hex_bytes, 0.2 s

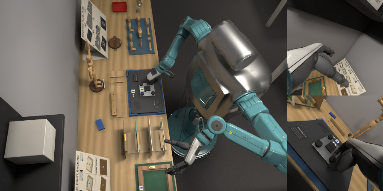R 97 1535 861, 2 100 0, -96 2 -29, 16, tips 14 25 124, 17 68 126, 7 44 70. L 119 982 224, -87 49 4, -1 -11 99, 96, tips 15 12 123, 21 -106 124, 4 -106 125. Base. Camera 1591, 2 90 44, 100 -3 0

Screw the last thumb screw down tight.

800800800800800800EBD78484E80186D7AA801800800800800800800800800800000800800800800800800800800800800800800
